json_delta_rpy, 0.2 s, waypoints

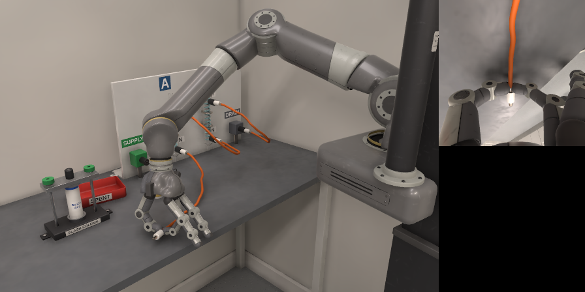R 361 491 13, -17 11 -98, -79 -61 6, 2, tips 0 -16 156, 30 117 164, 0 9 159, -30 116 164. Base. Camera -454 780 581, 81 -47 -35, -50 -86 -2

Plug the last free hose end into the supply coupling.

{"arm": {"position": {"x": 11.4, "y": -8.8, "z": 25.4}, "rotation": {"roll": -0.4, "pitch": -0.3, "yaw": -7.4}, "grip": 0.00, "thumb": {"thumb_x": 0.0, "thumb_y": 12.5, "thumb_z": -7.0}, "index": {"index_x": 0.0, "index_y": -8.0, "index_z": 5.5}, "middle": {"middle_x": 0.0, "middle_y": -21.5, "middle_z": -14.0}, "ring": {"ring_x": 0.0, "ring_y": -7.8, "ring_z": 5.4}}, "base": {"forward": 0.2, "left": 0.0, "turn_left": 0.0}}
